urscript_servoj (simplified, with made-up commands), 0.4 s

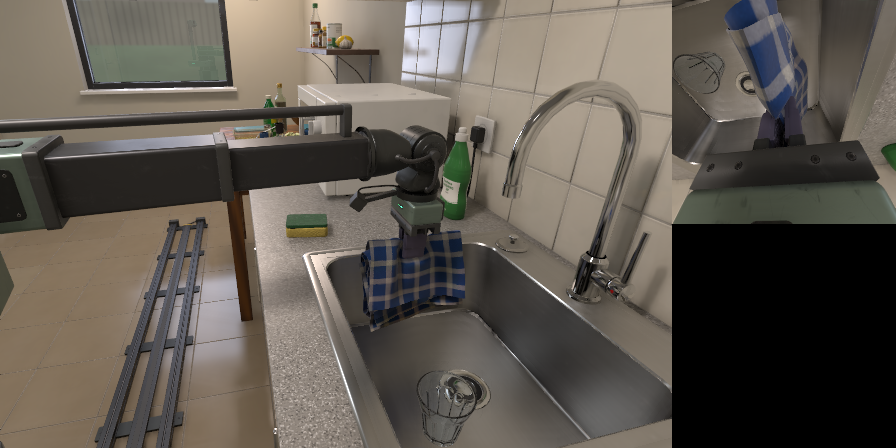R joints 97 182 182 0 -90 5, -43 -758 976, 0 0 -100, 98 -21 0, 7. Torso joints 689. Base. Camera -546 -363 1314, 82 -39 -42, -43 -90 0
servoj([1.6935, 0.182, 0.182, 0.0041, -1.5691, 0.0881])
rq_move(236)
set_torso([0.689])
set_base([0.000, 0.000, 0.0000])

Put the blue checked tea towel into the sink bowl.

rq_move(242)
set_torso([0.641])
